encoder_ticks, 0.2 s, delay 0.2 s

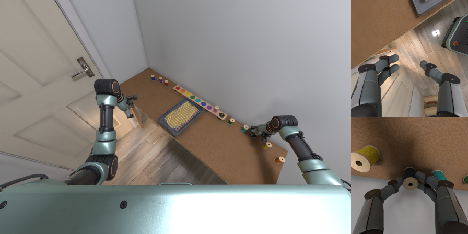R joints -3 47 88 40 -72 -63, 458 -531 39, 23 -12 -97, 45 89 0, 23, tips 0 -20 145, 12 20 147, -12 19 146. L joints 21 8 103 13 -111 18, 544 262 173, 22 -6 -97, -95 -25 -20, 44, tips 0 31 146, 12 -30 146, -12 -30 147. Torso joints 763. Base. Head 0 56. Camera 124 -1 732, 56 0 -83, 0 -100 0
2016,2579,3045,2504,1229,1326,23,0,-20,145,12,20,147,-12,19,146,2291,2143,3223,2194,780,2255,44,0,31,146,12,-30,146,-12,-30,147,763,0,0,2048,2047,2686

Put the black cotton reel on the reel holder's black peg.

2004,2632,3097,2546,1203,1360,8,0,-13,143,12,13,145,-12,14,145,2290,2143,3223,2194,780,2255,44,0,32,146,12,-30,146,-12,-30,147,763,0,0,2048,2047,2686
